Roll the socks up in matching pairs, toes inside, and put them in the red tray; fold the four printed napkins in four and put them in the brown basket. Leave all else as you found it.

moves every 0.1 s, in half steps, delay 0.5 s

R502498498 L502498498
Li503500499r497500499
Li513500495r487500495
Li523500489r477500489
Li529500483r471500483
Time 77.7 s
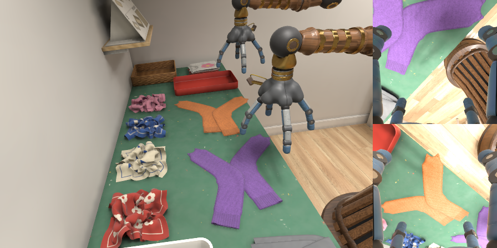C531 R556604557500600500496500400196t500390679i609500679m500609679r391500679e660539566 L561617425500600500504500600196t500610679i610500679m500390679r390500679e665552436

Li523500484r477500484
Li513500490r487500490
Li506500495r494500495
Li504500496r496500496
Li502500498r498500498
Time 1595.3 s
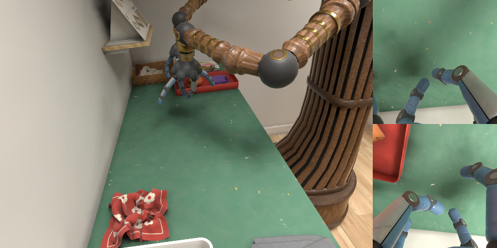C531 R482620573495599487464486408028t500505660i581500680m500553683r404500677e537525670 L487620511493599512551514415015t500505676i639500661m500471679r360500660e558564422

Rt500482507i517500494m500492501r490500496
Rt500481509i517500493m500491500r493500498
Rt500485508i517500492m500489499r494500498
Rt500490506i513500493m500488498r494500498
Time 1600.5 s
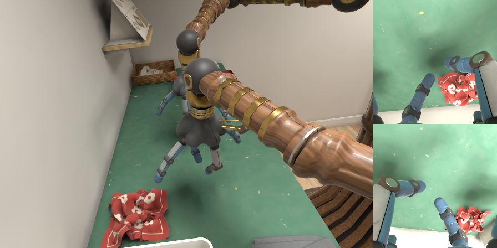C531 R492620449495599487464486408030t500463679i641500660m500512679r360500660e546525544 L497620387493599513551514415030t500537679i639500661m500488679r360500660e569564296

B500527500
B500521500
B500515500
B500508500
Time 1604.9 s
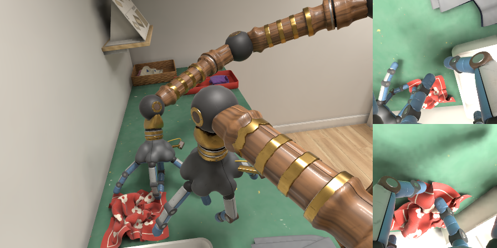C531 R459651396498588453496453412027t500465678i641500660m500512679r360500660e543563490 L500620354493599512551514415030t500537679i639500661m500488679r360500660e571564265

R503500522502500500500
R503498514
hold
hold
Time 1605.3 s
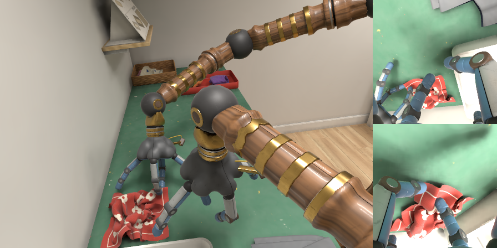C531 R460651401498589455496455411027t500465678i641500660m500512679r360500660e544562493 L500620354493599512551514415030t500537679i639500661m500488679r360500660e571564265

hold
R503500508
R503500516500498500500
R503498520
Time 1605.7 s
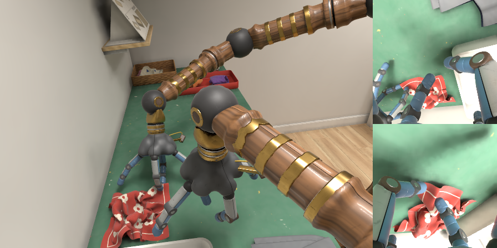C531 R460651405498590456495456410028t500465678i641500660m500512679r360500660e545562495 L500620354493599512551514415030t500537679i639500661m500488679r360500660e571564265

R503498520500498500500
R501498520
R501498518500498500500e498498498
R501498518
R503498518500498500500
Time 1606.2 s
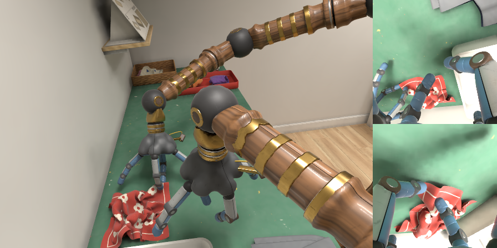C531 R460651406498590456496456410027t500465678i641500660m500512679r360500660e546563496 L500620354493599512551514415030t500537679i639500661m500488679r360500660e571564265

R503500518
R501500518500498500500
R503498512
R502498504
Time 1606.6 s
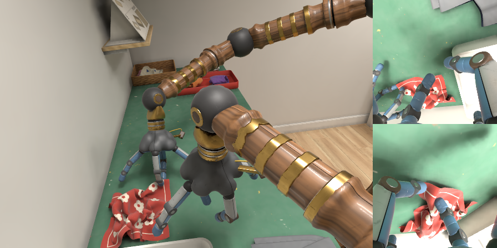C531 R460651411499590456497456410028t500465678i641500660m500512679r360500660e546562498 L500620354493599512551514415030t500537679i639500661m500488679r360500660e571564265

hold
hold
R504500498506494502500 L481508513498506498500
R506502498510488503500 L458516525494512498500
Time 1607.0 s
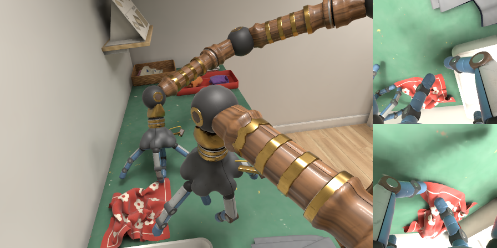C531 R460651414499590456499456410027t500465678i641500660m500512679r360500660e547562500 L500620354493599512551514415030t500537679i639500661m500488679r360500660e571564265

R504504498512486501500 L450520529492514499500
R504502500514486501500 L450520527492514499500
R506502498514486503500 L452520527494514498500
R506502498514486503500 L452518527494514498500e458484561
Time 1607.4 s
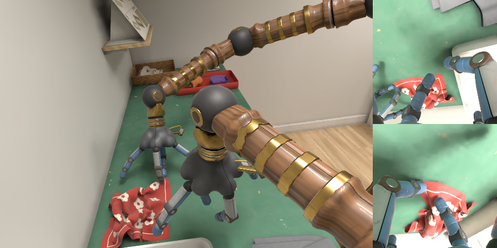C531 R461651414500591458500458409028t500464678i641500660m500512679r360500660e547562499 L498620355494599512549514414030t500537679i639500661m500488679r360500660e569564267

R508502495514484501500t500496501 L452518529494514498500e458482565
R506502496514484501500 L452518527492514501500
R506502498512486501500t500495501e486486465 L452520527492514501500
R506502498512488501500t500494502 L454520525494514500500
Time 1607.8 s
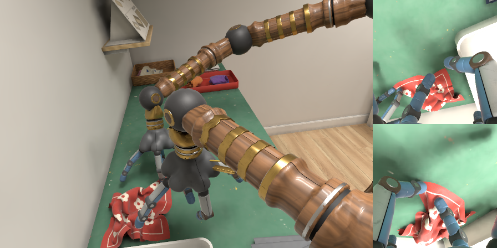C531 R461652414502594467511467406027t500466678i641500660m500512679r360500660e544559495 L487625361497600507540508409030t500537679i639500661m500488679r360500660e560562279

R504502498508492501500 L467528516498514502500
Rt500494503 L482536505502512504500
R502500500t500495503 L488542497504510504500
L488542497506512504500
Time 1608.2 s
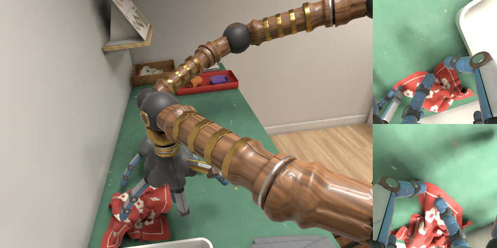C531 R462653414505597477522477405028t500465678i641500660m500512679r360500660e541555489 L476630367500600502529502404030t500537679i639500661m500488679r360500660e552558294

Rt500496502 L490542499506512502500
L490538501506510502500
Rt500497501 L496522500e499508510
L500504500500502502500
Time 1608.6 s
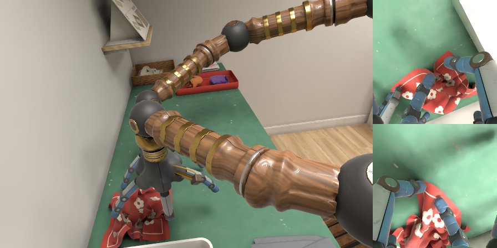C531 R463653414505598481526481405029t500463679i641500660m500512679r360500660e540554487 L470638369500600503520503402030t500537679i639500661m500488679r360500660e550560300

Rt500496501
hold
Rt500495501 L502502498
R502502498506500502500 L500508498498496500500
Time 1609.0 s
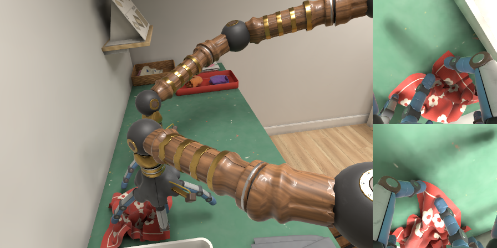C531 R463653414505598481526481405028t500464679i641500660m500512679r360500660e540554487 L467646369500600507513506401030t500537679i639500661m500488679r360500660e551564302

R504504498514500505500t500495501 L500516500496494500500
R504504496518500507500 L498520500496494500500
R504504496518500505500t500497501 L498520498496492500500
R504504496516500505500t500498502 L498518500496492500500
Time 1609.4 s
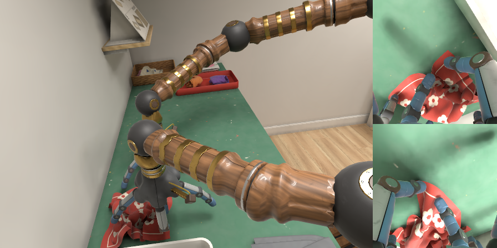C531 R463653414505598481526481405029t500464678i641500660m500512679r360500660e540554487 L467646369499600506512506401030t500537679i639500661m500488679r360500660e551564301

R504504496516500505500t500500502 L498516500496492500500
R504502498510500503500t500501501 L500510500
Rt500502500 L502502500
hold
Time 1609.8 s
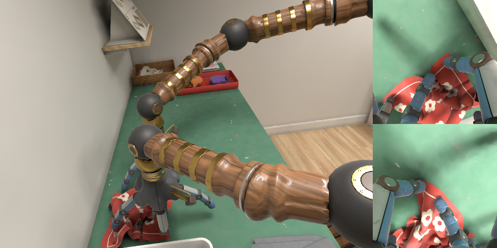C531 R463654413502600494526493404030t500462678i641500660m500512679r360500660e538551483 L466650369500600503518503402030t500537679i639500661m500488679r360500660e550565304

Rt500500499
Rt500499500
Rt500499500 L502502500498500500500
L502508500
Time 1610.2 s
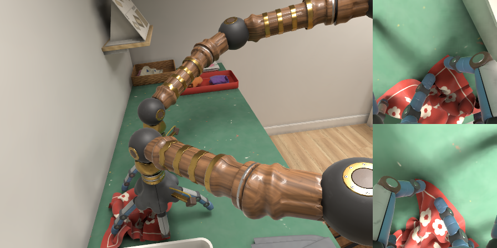C531 R463655413499600501526502404029t500463679i641500660m500512679r360500660e537549479 L466653369500600502521502402030t500537679i639500661m500488679r360500660e550566306

L502510502496500498500
L502508502
L502504504
L504502500498500500500
R502502500
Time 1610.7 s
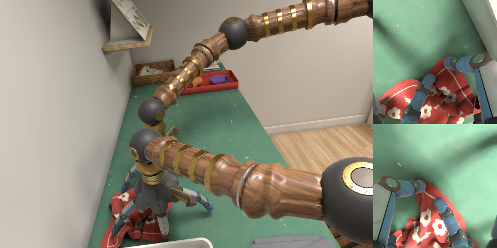C531 R463655413499600501526501404029t500463679i641500660m500512679r360500660e537549479 L466654369500600501521501402030t500537679i639500661m500488679r360500660e550567307

hold
hold
R502502500498500498500
R502502500496500498500
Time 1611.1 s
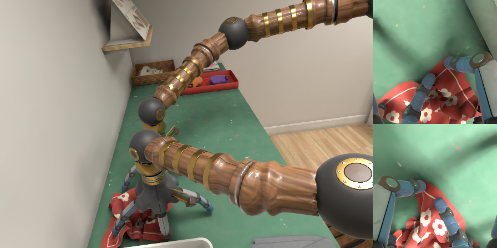C531 R463655413499600501526501404029t500463679i641500660m500512679r360500660e537549479 L466655369500600499521499402029t500537679i639500661m500489678r360500660e549567309

hold
R504500500498500500500
Rt500500499
hold
Rt500510499
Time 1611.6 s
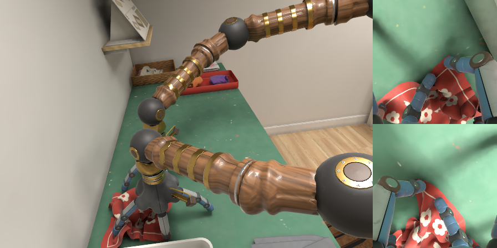C531 R463655413500600500526500404029t500463679i641500660m500511679r360500660e537550479 L466655369500600499521499402029t500537679i639500661m500489678r360500660e549567309

Rt500509501
hold
R502500500
Rt500503500
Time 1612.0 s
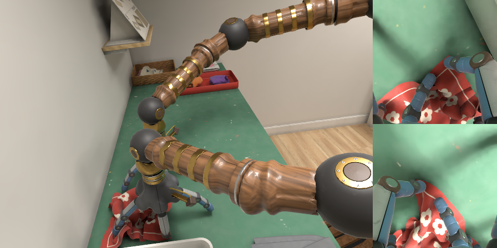C531 R463655413500600499526499404029t500463678i641500660m500511679r360500660e537550480 L466655369500600499521499402029t500537679i639500661m500489678r360500660e549567309

Rt500503499
Rt500504499
Rt500504498
Rt500500499
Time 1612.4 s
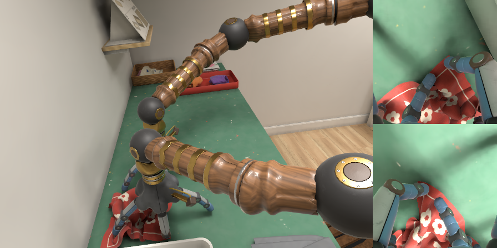C531 R463655413500600499526499404020t500472679i641500660m500512679r360500660e537550480 L466655369500600499521498402029t500537679i639500661m500489678r360500660e549567309

Rt500498501
Rt500497501
hold
hold
Rt500499500 Lt500490501
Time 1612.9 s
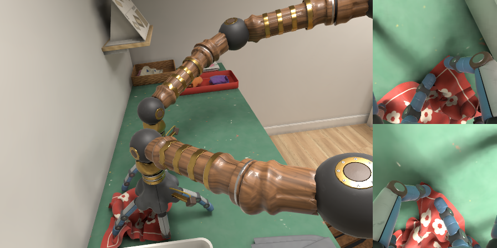C531 R463655413500600499526499404018t500474678i641500660m500511678r360500660e537550480 L466655369500600499521499402029t500537679i639500661m500489678r360500660e549567309

hold
Lt500492500
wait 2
Rt500501501
Rt500502501
Rt500503500 L502502502
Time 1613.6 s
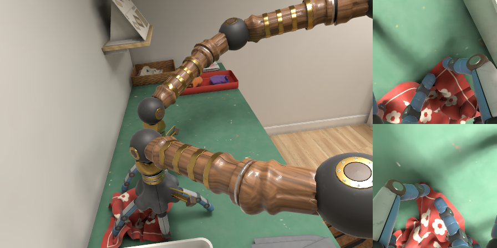C531 R463655413500600499526499404019t500473678i641500660m500511678r360500660e537550480 L466655369501600498521498402024t500531681i639500661m500488679r360500660e549566309

hold
Rt500501499
Rt500499498
Rt500497499
Rt500497501
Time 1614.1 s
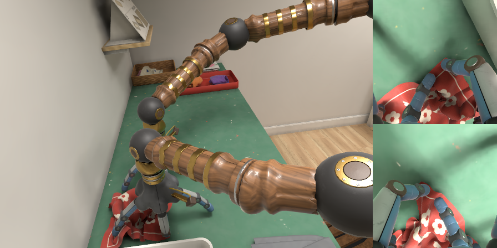C531 R463655413500600499526499404018t500474679i641500660m500512679r360500660e537550480 L466655369501600498521498402022t500530680i639500661m500488679r360500660e549566309

L502502502500500500500
Rt500500501 L502502504496500500500
hold
Rt500501500 L502502502
Rt500502500
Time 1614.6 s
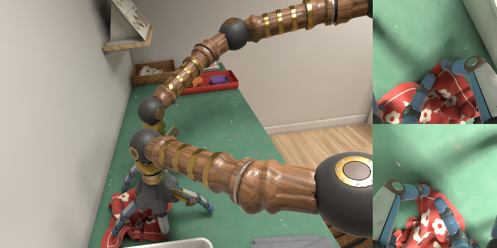C531 R463655413500600499526499404019t500473678i641500660m500511678r360500660e537550480 L466655369501600498521498402022t500529680i639500661m500488679r360500660e549566309

hold
Rt500502499 Lt500489500
hold
Rt500500499 Lt500490499
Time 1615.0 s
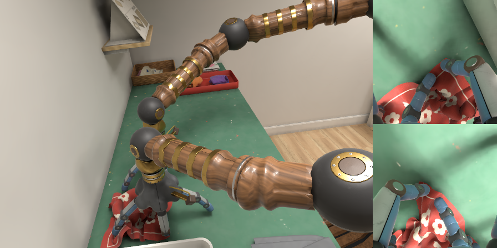C531 R463655413500600499526499404018t500474679i641500660m500511679r360500660e537550480 L466655369501600496521496402020t500528679i639500661m500489678r360500660e549566311

Rt500498501
hold
R502500500
Rt500498501
hold
Rt500497501
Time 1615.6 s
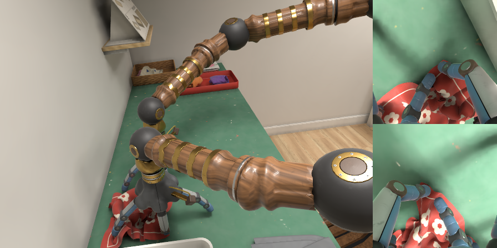C531 R463655413500600499526499404016t500475678i641500660m500511678r360500660e537550480 L466655368501600495521495402013t500520680i639500661m500488679r360500660e549566311

hold
Rt500496501
Rt500496500
hold
Rt500498500
Rt500502500
Rt500509502
hold
Rt500509501
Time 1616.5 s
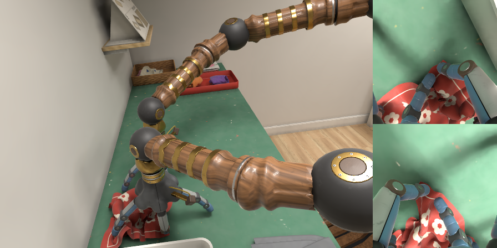C531 R463655413500600499526499404020t500472678i641500660m500511678r360500660e537550480 L466655369501600495521495402011t500519680i639500661m500489678r360500660e549566311

Rt500510500m500501500
Rt500510500
Rt500511499
Rt500513497
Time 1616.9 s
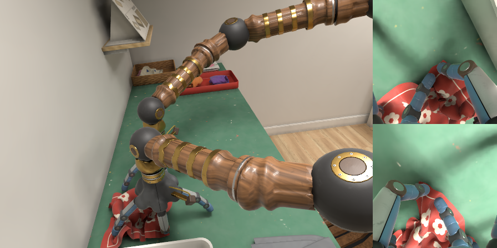C531 R463654414500600499526499403017t500475681i641500660m500511679r360500660e537550480 L466655369501600495521495402011t500519680i639500661m500489678r360500660e549566311

Rt500519492
Rt500522487
Rt500518486
Rt500508492
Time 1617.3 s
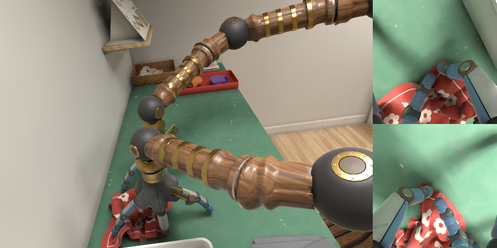C531 R463654414500600500526500403010t500483683i641500660m500512679r360500660e537550480 L466655369501600495521495402012t500519680i639500661m500489679r360500660e549566311

Rt500500498
Rt500498501
Rt500498501
hold
